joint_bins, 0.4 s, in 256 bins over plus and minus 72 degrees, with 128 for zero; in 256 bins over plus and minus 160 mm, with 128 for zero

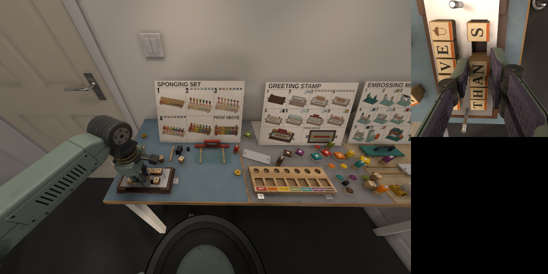R joints -110 97 78 134 77 92 66, 484 227 67, 4 0 -100, -100 2 -4, 23. Torso joints 608. Base. Head 0 46. Camera 237 0 539, 70 0 -72, 0 -100 0

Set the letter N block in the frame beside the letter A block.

128 127 130 127 129 128 129 40 128 128 128 128 128 128
